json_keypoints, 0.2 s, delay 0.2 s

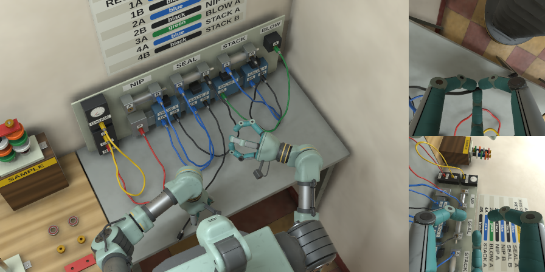R 497 -250 305, 71 71 0, 29 -29 91, 42, tips 0 -29 133, 25 15 132, -25 14 133. L 412 -98 69, 0 -10 -100, -86 51 -5, 5, tips 0 12 133, 9 -4 131, -9 -4 132. Base. Camera -254 172 1761, 46 -21 -86, -42 -91 -1
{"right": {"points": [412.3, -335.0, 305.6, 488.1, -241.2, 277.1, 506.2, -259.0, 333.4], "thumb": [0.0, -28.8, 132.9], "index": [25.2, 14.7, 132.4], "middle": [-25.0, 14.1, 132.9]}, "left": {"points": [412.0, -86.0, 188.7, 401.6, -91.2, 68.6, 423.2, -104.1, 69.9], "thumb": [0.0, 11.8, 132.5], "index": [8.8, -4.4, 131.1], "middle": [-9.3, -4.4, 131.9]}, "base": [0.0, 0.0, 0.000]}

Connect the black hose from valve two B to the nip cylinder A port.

{"right": {"points": [412.2, -334.9, 305.7, 488.0, -241.0, 277.2, 506.1, -258.9, 333.4], "thumb": [0.0, -28.5, 132.4], "index": [25.3, 14.6, 132.4], "middle": [-24.9, 13.9, 132.9]}, "left": {"points": [437.7, -78.7, 202.6, 431.5, -77.3, 82.3, 443.9, -92.9, 83.2], "thumb": [0.0, 5.4, 128.3], "index": [1.2, -0.8, 126.0], "middle": [-0.6, -0.5, 126.3]}, "base": [0.0, 0.1, 0.000]}
